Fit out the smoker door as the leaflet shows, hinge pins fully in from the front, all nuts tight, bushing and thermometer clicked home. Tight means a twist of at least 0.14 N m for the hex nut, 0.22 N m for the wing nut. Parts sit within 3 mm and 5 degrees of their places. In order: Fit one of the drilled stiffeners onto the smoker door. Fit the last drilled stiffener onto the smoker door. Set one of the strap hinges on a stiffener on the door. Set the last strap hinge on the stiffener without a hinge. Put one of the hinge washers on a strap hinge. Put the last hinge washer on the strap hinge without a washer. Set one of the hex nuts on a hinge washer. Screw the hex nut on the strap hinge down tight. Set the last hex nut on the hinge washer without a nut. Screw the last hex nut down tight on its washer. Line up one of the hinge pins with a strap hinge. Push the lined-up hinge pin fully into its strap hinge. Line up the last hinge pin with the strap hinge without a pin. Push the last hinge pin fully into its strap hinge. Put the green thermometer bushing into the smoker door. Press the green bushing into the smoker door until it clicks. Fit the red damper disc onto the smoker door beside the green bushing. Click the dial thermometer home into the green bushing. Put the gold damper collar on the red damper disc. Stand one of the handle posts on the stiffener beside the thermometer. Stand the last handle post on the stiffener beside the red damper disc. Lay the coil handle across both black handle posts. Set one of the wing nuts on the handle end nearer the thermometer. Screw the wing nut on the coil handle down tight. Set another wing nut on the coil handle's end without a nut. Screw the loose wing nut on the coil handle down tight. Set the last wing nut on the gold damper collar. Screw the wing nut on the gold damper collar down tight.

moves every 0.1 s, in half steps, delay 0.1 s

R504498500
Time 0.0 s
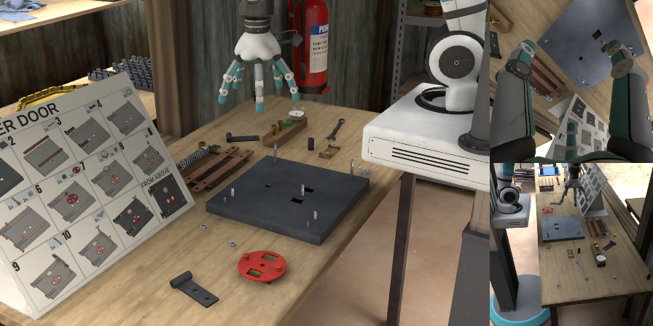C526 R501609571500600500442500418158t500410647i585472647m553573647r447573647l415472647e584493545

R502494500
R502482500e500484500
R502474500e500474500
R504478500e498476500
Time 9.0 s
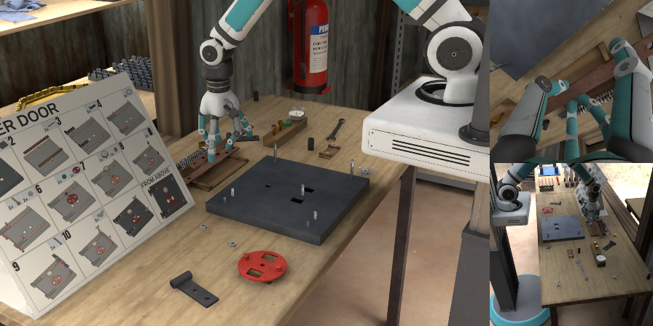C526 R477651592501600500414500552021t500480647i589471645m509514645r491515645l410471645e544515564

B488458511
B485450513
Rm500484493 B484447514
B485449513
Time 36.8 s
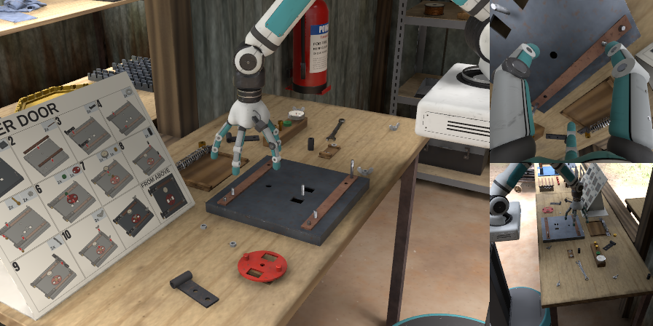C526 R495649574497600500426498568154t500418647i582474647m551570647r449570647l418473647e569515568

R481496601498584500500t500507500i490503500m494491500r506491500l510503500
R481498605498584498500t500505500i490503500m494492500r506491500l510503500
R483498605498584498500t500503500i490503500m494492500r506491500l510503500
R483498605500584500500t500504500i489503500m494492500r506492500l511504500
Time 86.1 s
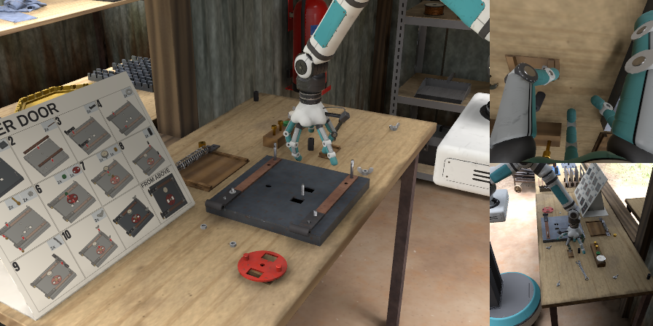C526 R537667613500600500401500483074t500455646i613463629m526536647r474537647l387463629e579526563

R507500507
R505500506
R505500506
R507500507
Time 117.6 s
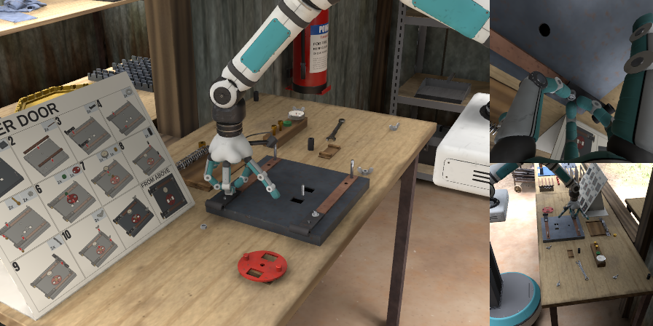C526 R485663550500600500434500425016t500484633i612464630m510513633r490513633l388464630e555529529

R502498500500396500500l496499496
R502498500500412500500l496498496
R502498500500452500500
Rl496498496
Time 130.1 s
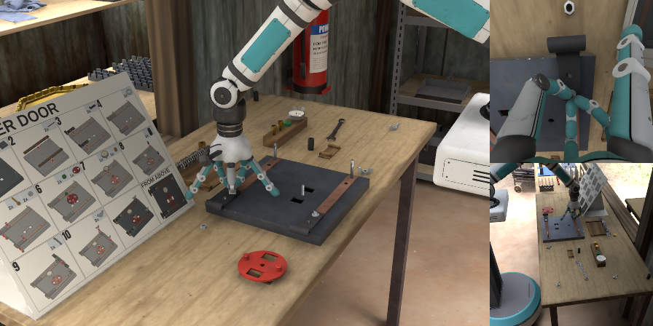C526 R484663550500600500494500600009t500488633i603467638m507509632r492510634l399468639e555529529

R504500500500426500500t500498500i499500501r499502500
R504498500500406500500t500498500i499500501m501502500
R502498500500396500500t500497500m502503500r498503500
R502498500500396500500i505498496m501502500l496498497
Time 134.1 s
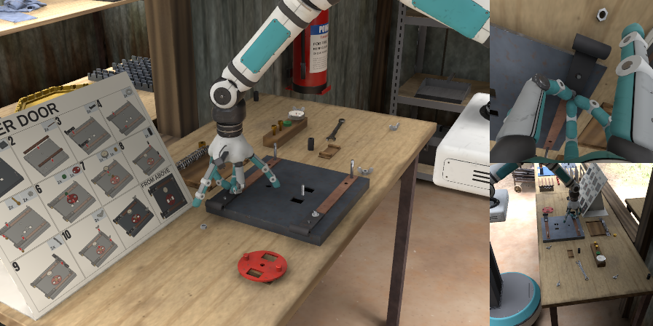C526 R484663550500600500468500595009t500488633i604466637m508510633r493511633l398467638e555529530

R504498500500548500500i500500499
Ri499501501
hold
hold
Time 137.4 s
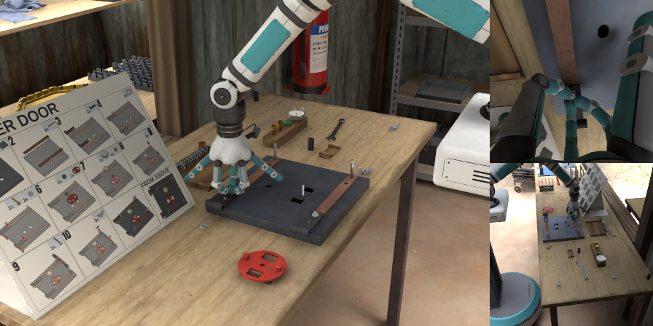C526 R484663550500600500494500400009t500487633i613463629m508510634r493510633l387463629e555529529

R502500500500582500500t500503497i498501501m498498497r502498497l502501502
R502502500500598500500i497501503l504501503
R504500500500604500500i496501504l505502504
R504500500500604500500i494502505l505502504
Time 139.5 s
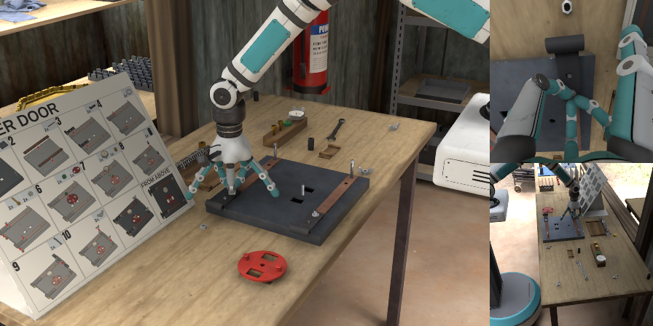C526 R484663550501600500499500600008t500488633i602467638m508510633r493510633l398467638e555529529

R502498500500492502500t500499500m501500500r500501500
R502498500500474500500
R502498500500452500500m501501500r500501500
R502498500500426500500t500498500r499501500
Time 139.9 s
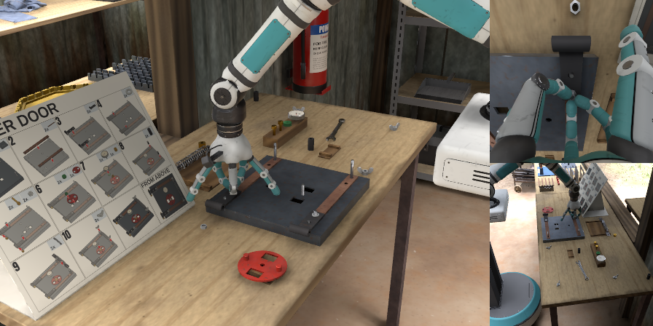C526 R484663550500600500485500599010t500487633i602467638m508510633r493511633l398467638e555529529

R504498500500406500500t500497500i501500499m501503500r498502500l499500499
R502498500500396500500m502503500r498503500
R502498500500396500500i506498496m501502500r498502500l494498496
R502498500498396500500i508498494r499501500l493497495
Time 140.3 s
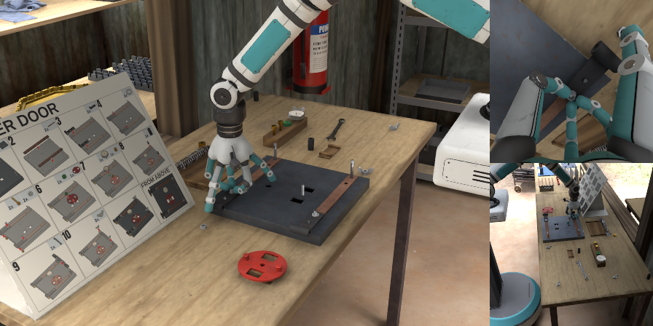C526 R484663550500600500425500566015t500484633i603467637m510513633r491513633l398467637e555529529

R504498502498396500500i507498494l492497494
R504498502500396502500i504499496
R502498500500396502500l496499497
R502498500500394500500
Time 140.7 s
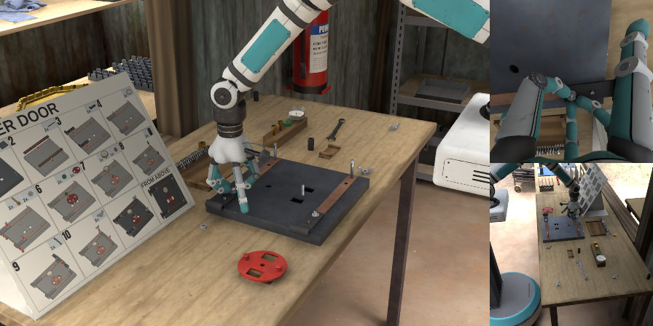C526 R485663550500600499400500494016t500484633i607465634m510513633r490513633l389464631e555529530

R502498500500394500500
R504498500500396500500
R504498500500396502500
R502498500500396502500
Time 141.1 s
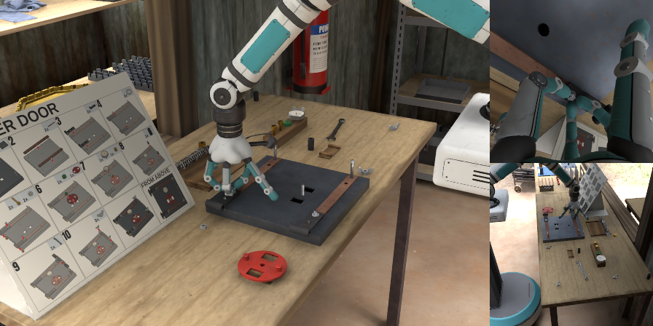C526 R485663550500600499434500425016t500484633i607465634m510513633r490513633l388464630e555529530

R502498500500396500500
R502498500500412500500
R502498500500452500500
hold
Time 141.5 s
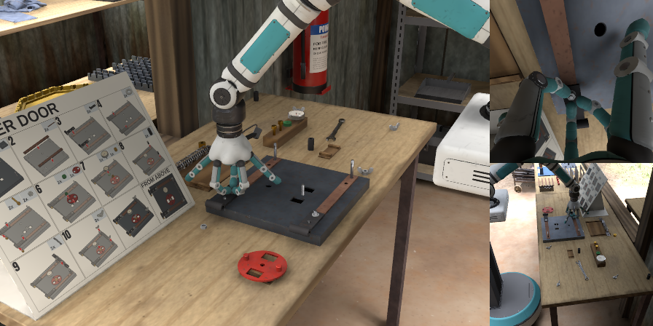C526 R484663550500600499496499400016t500484633i607465634m510513633r490513633l388464630e555529530

hold
Rt500501500i505498495m499499500r501499500
R504498502500508502500t500505500m497496500r503496500
R504498502500526502500
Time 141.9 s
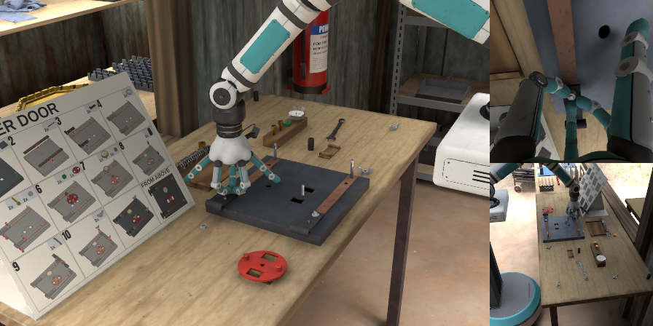C526 R484663550500600499497499400015t500485633i608465634m509513633r491513633l388464630e555530530

R504496500500548500500t500505499m496495499r503495499
R502498500500574500500t500500499m496495499r503495499
R502500500500594500500t500502498m499498498r501498498
R502500500500604500500t500503498i502500499m498499498l504501504
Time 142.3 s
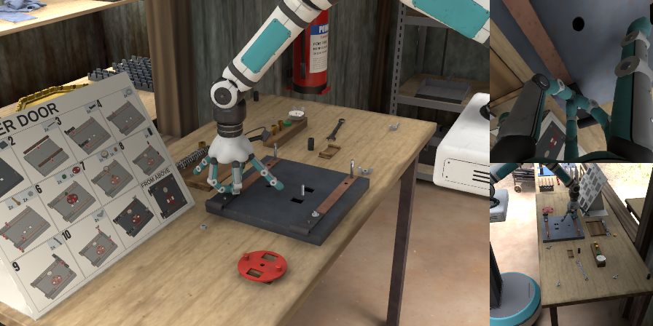C526 R484663550500600499455499410008t500487633i608465633m507508634r493509634l388464630e555529530

R502500502500606498500i500501500l506502505
R502500500500604500500i499500501
R502498500500604500500i498500502r502498498
R502498500500604500500i497501503l504501503
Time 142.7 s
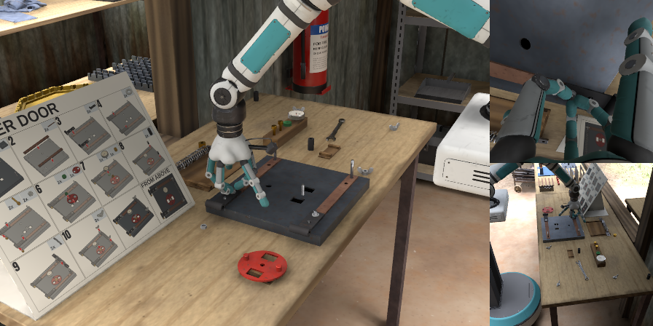C526 R484663550500600500405500468009t500488633i608465633m507509633r492510633l393465634e555529529

R502500500500604500500i498501501l504501503
R502498500500604500500
R504498500500606500500
R504498500500606500500
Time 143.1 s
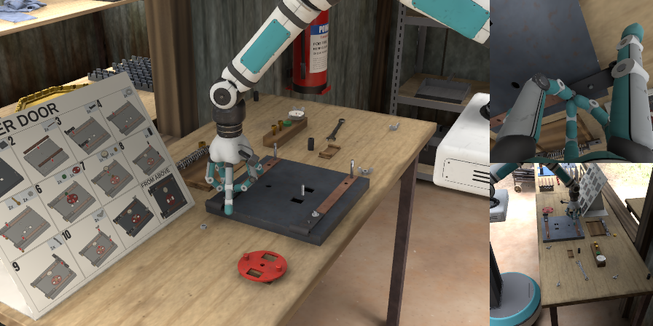C526 R484663550500600500410501544009t500488633i603467638m507509633r493510633l397466637e555529529

R504498500500604500500
R504500500500604500500
R504500500500604500500
R504498500500588500500
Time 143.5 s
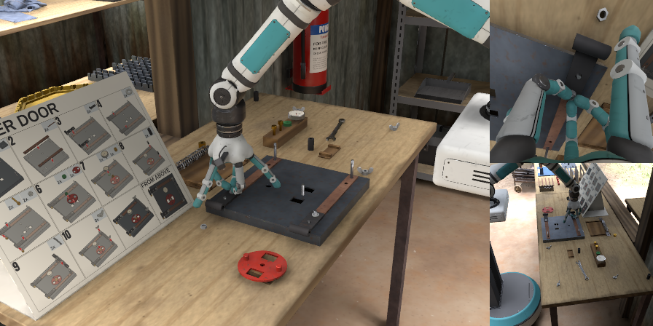C526 R484663550500600500468500595009t500488633i602467638m508510633r493511633l397466637e555529529

R502498500500548500500
hold
hold
R504498500500498502500r501497498
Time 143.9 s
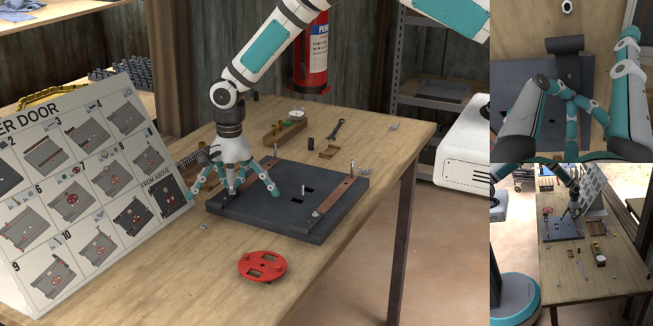C526 R484663550501600500499500600009t500488633i602467638m508510633r493511633l397466637e555529530

R504498500500492502500t500501499i502499499m499499499r500499499
R502498500500474500500t500499500i501500500m500501500r500501500
R502498500500452500500
R502498500500426500500m501501500r499501500
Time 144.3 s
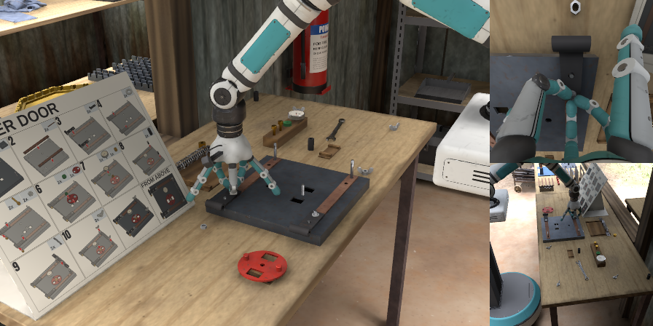C526 R484663550500600500485500599009t500488633i603467638m508510633r493511633l397466637e555529530

R504498500500406500500t500496500i505498496m502503500r498503500l496499497
R502498500500398500500i505498496r498502500l493498494
R502498500500396502500l492498494
R502498500500394502500i505498496l494498495
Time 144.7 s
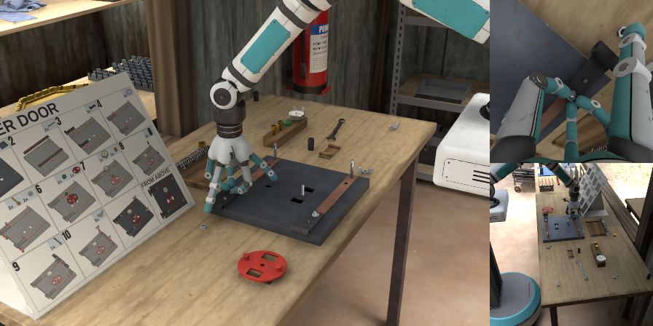C526 R484663550500600500425500566015t500484633i605466636m509512633r491513633l393465634e555529529

R504498502500394500500i505498496m500500499r500500499l496499497
R502498502500396500500i505498496m500500499
R502498500500396500500i504499496l498499498
R502498500500396500500i503499497
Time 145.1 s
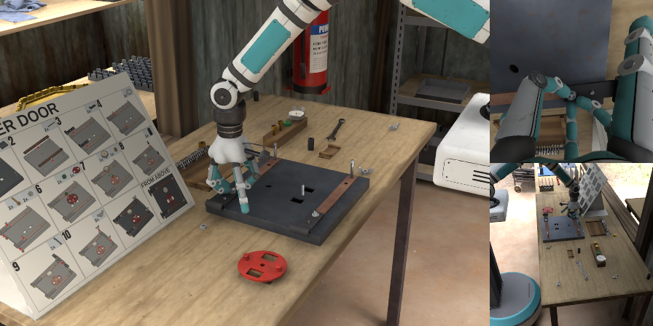C526 R484663550500600500400500494016t500484633i610464632m509513633r491513632l389464631e555529530

R502498500500396500500i503499497
R504498500500396500500
R504498500500396500500
R502498500500396502500i503499497
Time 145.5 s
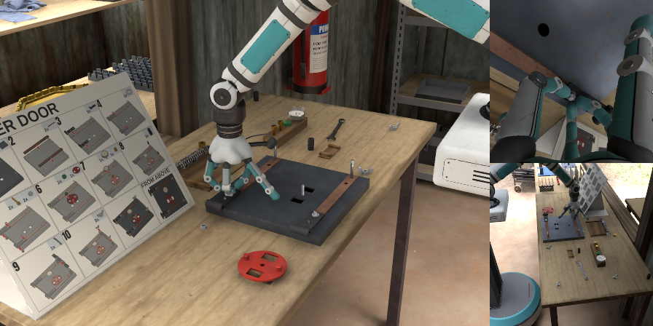C526 R485664550500600500434500425016t500484633i611464631m510513632r491513632l387463629e555529530

R502498500500396502500
R504496500500412500500
R502496500500452500500
R502498500500486500500
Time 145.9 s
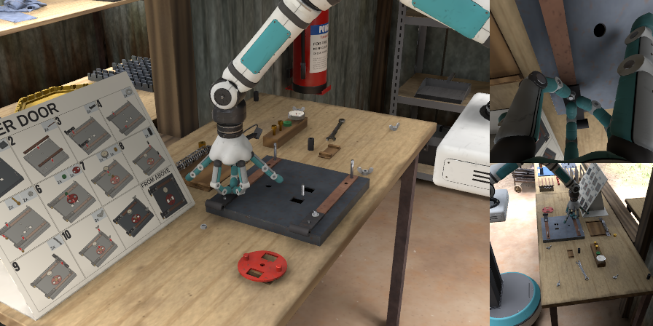C526 R485663550500600500496500400016t500484633i611464631m510513632r491513632l387463629e555529529

hold
hold
Rt500503499i501500499m498498500r501498500
R502498502500508500500t500506499m497496500r502496500
R502498502500526500500
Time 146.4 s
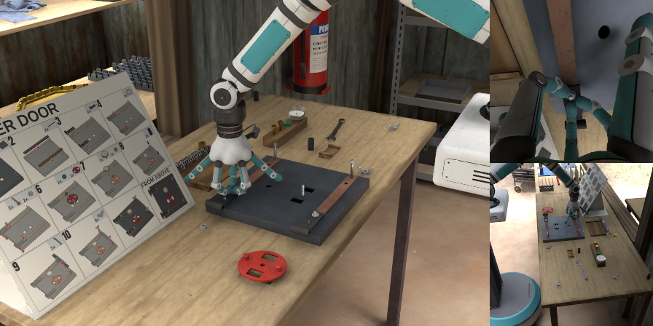C526 R485663550500600500498500400015t500484633i611464631m509513632r491513632l387463629e555529529

R502498500500548500500t500505500i502499498m497496500r503496500
R504498500500574500500t500499500m499500500r503496500
R504498500500594500500t500501499m498499499r501499499
R504500500500604500500t500502497i499500500m498498497r501499497l502501502
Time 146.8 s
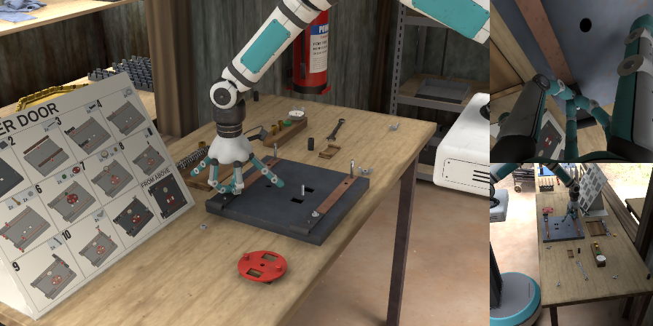C526 R484663550500600500464500407008t500488633i611464631m508510634r493510634l387463629e555529530

R504500500500606500500i498501502l504501503
R502498500500604500500t500504498i497501503m498498498r501498498l505502504
R502498500500604500500t500503499l504501503
R502498500500604500500i499501501l506502505
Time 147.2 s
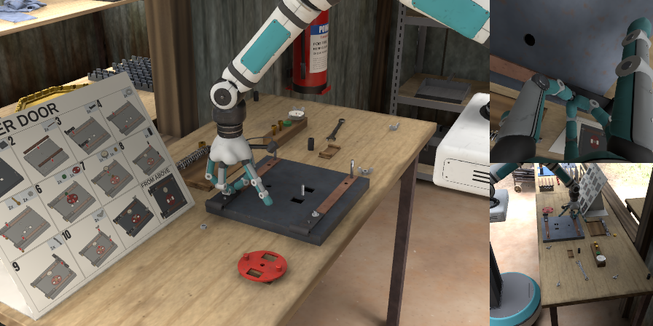C526 R485663550500600500409500459009t500488632i608465633m508510633r493510632l391464633e555529530

R502498500500604500500
R502498500500604500500
R502498500500604500500
R502498500500604500500
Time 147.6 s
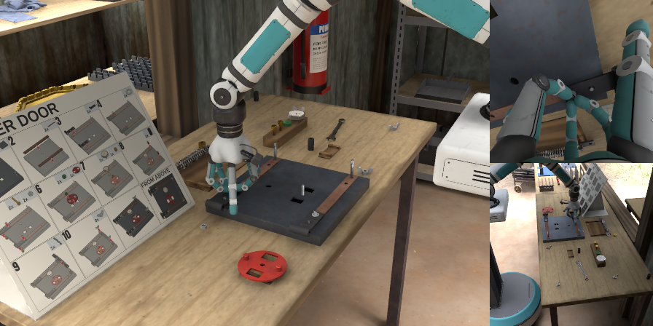C526 R485663550500600500406501535009t500488633i607466635m508510633r493510633l396466637e555529529

R502498502500606500500
R502498502500606500500
R504498500500604500500
R504500500500588500500
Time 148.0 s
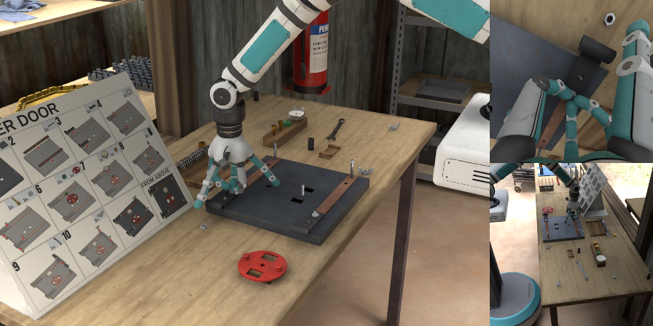C526 R484663550501600499459501591009t500488633i607466635m508510633r493510633l397466637e555530530

R504500500500548500500
hold
hold
Ri499500500m497499499r501498499
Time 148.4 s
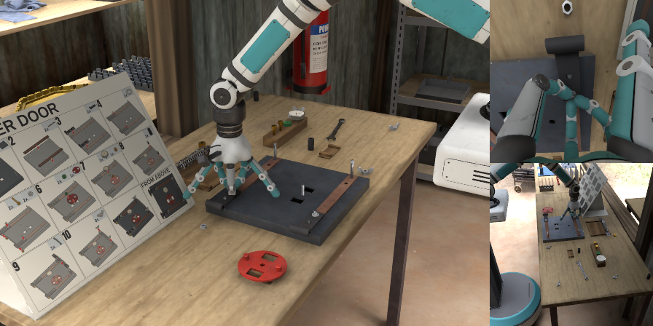C526 R484663550500600499499501600009t500488633i607466635m508510633r493510633l397466637e555529530

R504498500500492500500t500501499i499500500m499500499r501499499
R504498500500472500500t500499500i501500500m501500500r500501500
R502500500500452502500i501500500m501500500
R502498500500426502500i499500501m501501500r499501500
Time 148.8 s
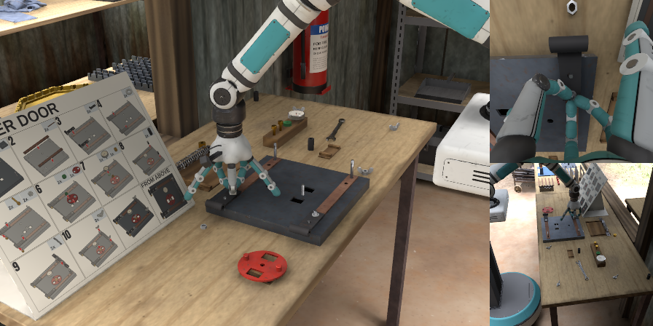C526 R485663550501600499490501599009t500488633i606466635m508510633r493510633l397466637e555529530

R502498500500406500500t500498500i500500501r499501500
R502498500500398500500t500497500m502502500r498502500
R502498500500396500500t500497500i503499498m501502500l496499497
R504498502500394502500i504499497l493498495
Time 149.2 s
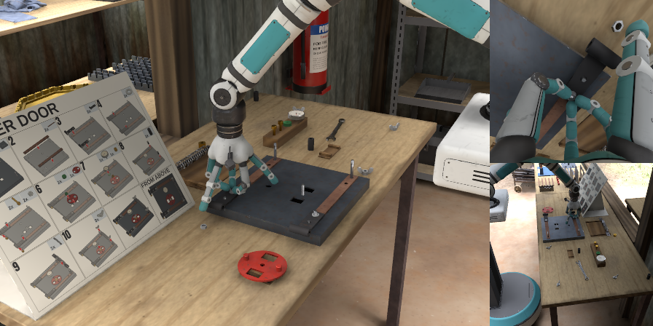C526 R484664550500600499432501573012t500486633i607466635m509511633r492512633l397466637e555530530

R502498502500394502500i504498496l492498494
R502496500500396500500i504498496l494498495
R502496500500396500500i504498496
R502498500500396500500i504499496l498499498
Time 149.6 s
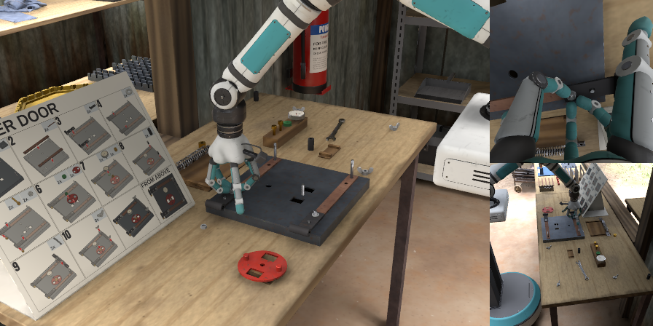C526 R484664550500600499400500503016t500484633i609465633m510513633r491513633l390464632e555529530

R504498500500396500500
R504498500500396502500
R502498500500396502500i504499496l499500498
R502498500500396500500i504499496
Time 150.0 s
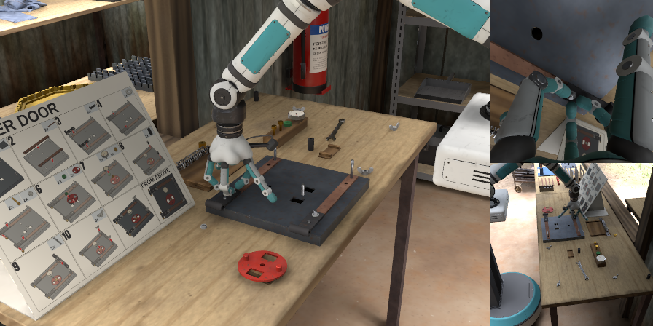C526 R485664550500600499427500432016t500484633i610465632m510513633r491513633l389464631e555529530

R502498500500396500500l498499498
R502498500500412500500i504498496l498499498
R504498502500452500500
Ri503499497l498500498
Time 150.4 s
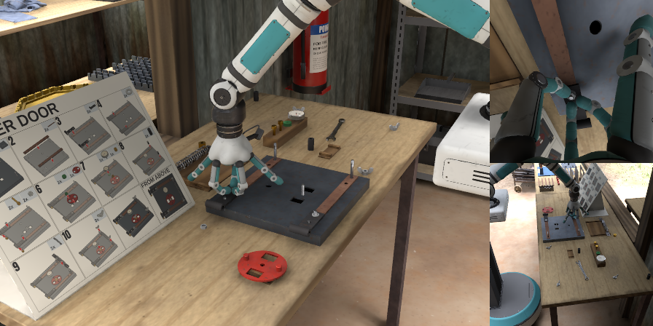C526 R484664550500600499492499400016t500484633i611464631m510513633r491513633l389464631e555530530

R504498500500498502500i500500499
Rl499500499
hold
R502498500500502500500t500503500i501500500m498497500r502498500
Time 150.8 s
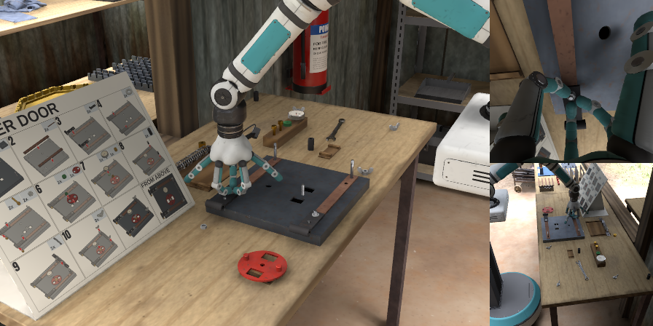C526 R485664550500600499499499400016t500484633i612464629m510513633r491513633l387464629e555529530

R502498500500504500500t500506500m496496500r503496500
R502498500500512500500r503496500
R502498500500532500500t500501499m496495499r503496499
R502498500500556500500m499499499r503495500
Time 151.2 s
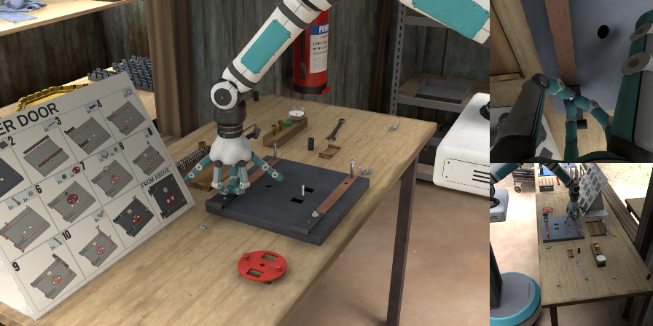C526 R485663551500600500494500400009t500488634i614463628m507510634r493510633l387464629e555529530

R502500500500582500500t500504497i499500501m498498497r501498498l501500501
R502500502500598500500i497501503l505501505
R504500502500604500500i496501504l506502505
R504500500500604500500t500504498i496501504l506502505
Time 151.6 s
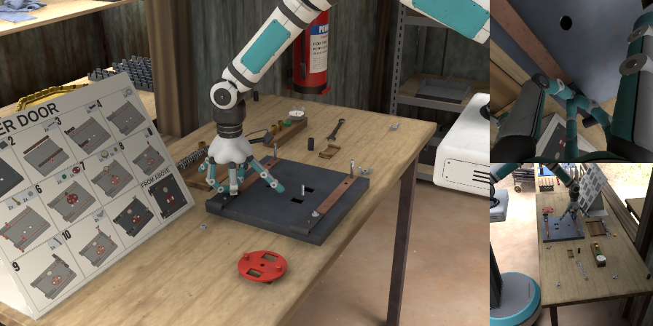C526 R484663550500600500442500419008t500487633i612464630m508509633r493510633l388464630e555529530

R502500500500604500500i496501503
R502498500500604500500l505501504
R502498500500604500500
R502500500498606500500
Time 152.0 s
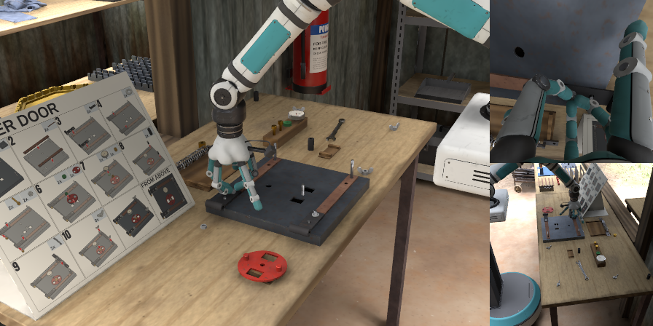C526 R484663550500600500401500483008t500488633i605466636m508510633r493511633l394466635e555529529

R502500500500606500500
R502500500500604500500
R502498500500604500500t500503499i504499497r502497498l499500499
R502500502500604500500
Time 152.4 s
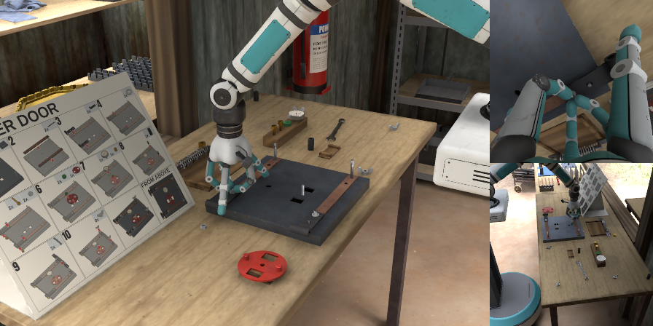C526 R484663550500600500419501558009t500488633i602467638m508509633r493511633l398466638e555530529

R502500500500604500500
R504500500500604500500t500503498m497498498l501501501
R504500500500578500500
R504500500500536500500
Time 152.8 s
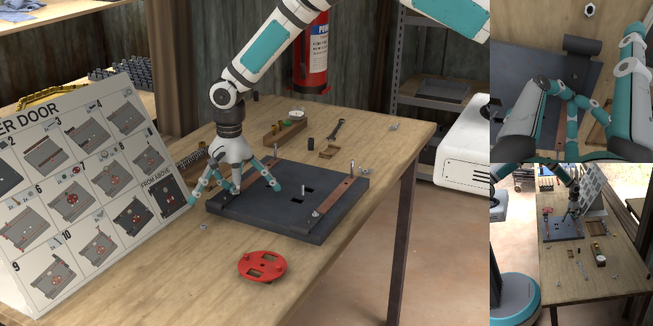C526 R484663550500600499483501599009t500489634i605466636m508509633r493511633l397466637e555530530

hold
hold
Rt500502499m497498498r501497498
R504500500500492500500t500501500m499499500r500499500
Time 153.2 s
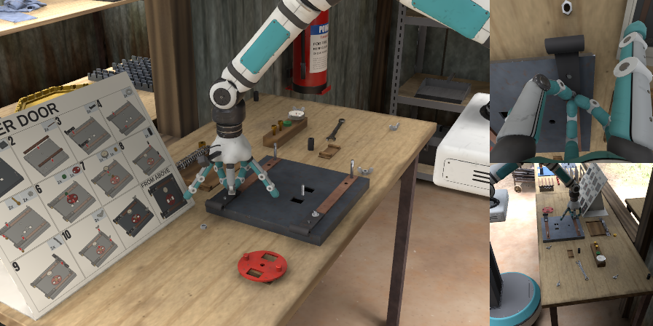C526 R484663550500600499499501600009t500488633i606466636m508510633r493511633l398467638e555530530

R504500500500472502500t500499500i501500500m500501500r500501500
R504500500500450502500m501501500
R504500500500424500500t500498500r499501500
R502500500500404500500t500498500i500500501m501501500r499502500
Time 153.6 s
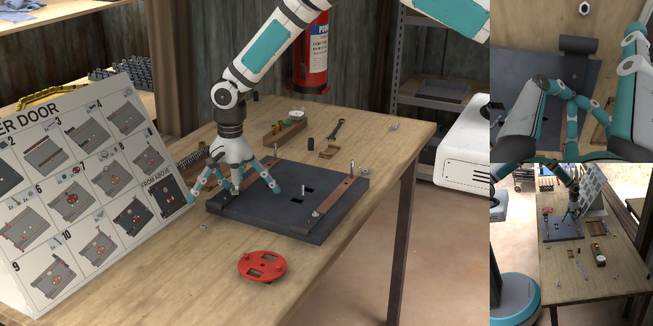C526 R485664550500600499473500596010t500488634i605466636m509510633r493512633l398467638e555529530

R502498500500396500500t500496500i498500501m503503500r497503500
R502498500500396500500i499500501m502503500r498503500
R502496500500396500500i502499498m501502500r499501500l496498497
R504498500500396500500t500499499i504499496l493497494
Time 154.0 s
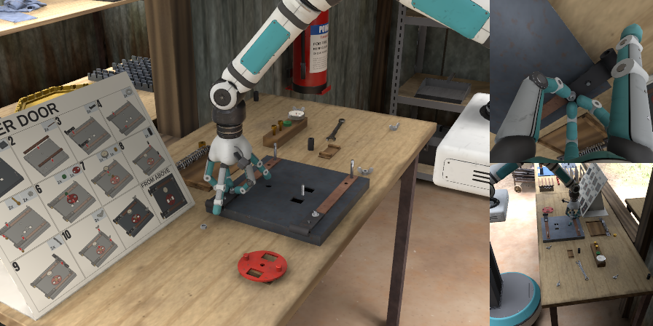C526 R484664550500600500414501550017t500484634i603467638m511513633r491514633l398467638e555530530

R504498502500396502500t500500499i504499496m499500499r500499499l492497493
R502498502500396502500i504499497l493498494
R502496500500396500500l495499496
R502498500500394500500m499500500l497499497
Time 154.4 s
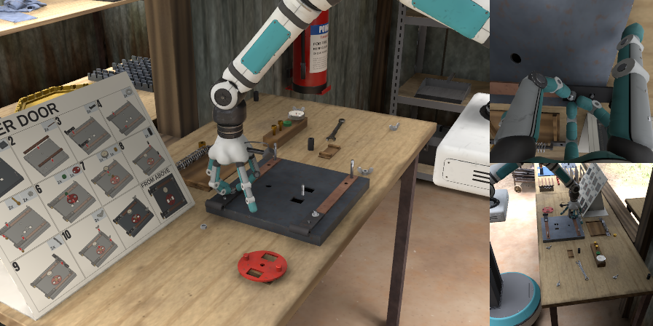C526 R484664550500600500403500475017t500484633i605466636m510513633r491514633l390464631e555529530

R502498500500394500500i504498496
R504498500500396500500i504498496
R504498500500396500500l499500499
R502498500500396502500
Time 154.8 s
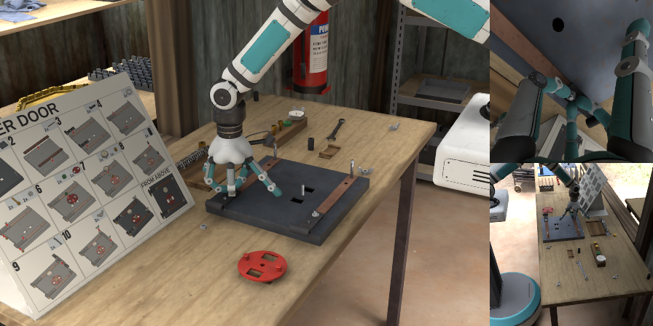C526 R485664550500600500450500413016t500484633i608465634m509513633r491513633l388464630e555529530

R502498500500412502500
R502498500500452500500i504499496
hold
hold
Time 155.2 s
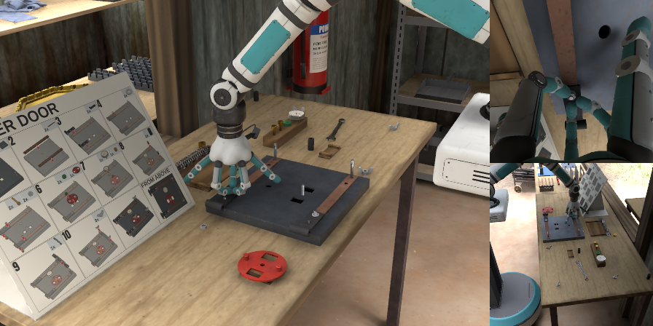C526 R484664550500600500498500400016t500484633i609464633m509513633r491513633l388464629e555529530

R504498500500502500500t500501500i504499496m499499500r500499500
R504498502500508500500t500505500m497496500r502496500
R504498502500526500500
R502498500500548500500t500505500m497496500r503496500
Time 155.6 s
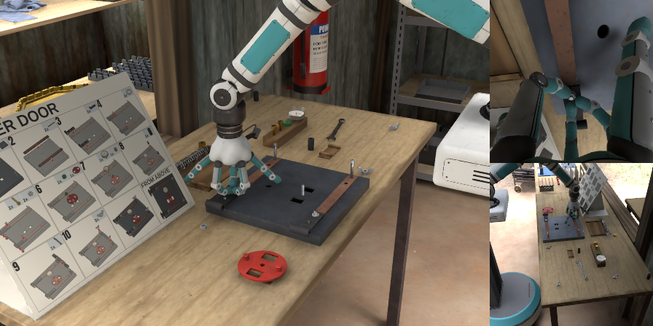C526 R484664550500600500493500400012t500486633i609465633m508511633r491512633l388464629e555530530

R502498500500572500500t500501500m497496500r503496500
R502498500500590500500m500500499r503496500
R502500500500598500500t500502498m498499498r501498498
R504500500500600500500t500505496i501500499m497497496r501497496l503501503
